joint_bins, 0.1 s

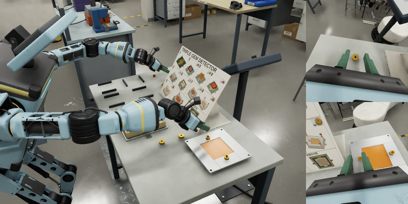R joints 124 22 -108 47 -89 33 14, 833 -223 93, 74 17 -64, 27 -96 6, 28. L joints 119 44 -101 67 -127 40 56, 782 408 62, 78 15 -60, 19 -98 0, 42. Torso joints 390. Base. Camera 554 -1004 749, 7 84 -54, 99 -12 -5

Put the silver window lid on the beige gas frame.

126 127 129 126 129 127 126 65 128 128 128 128 128 128 128 98 128 128 128 128
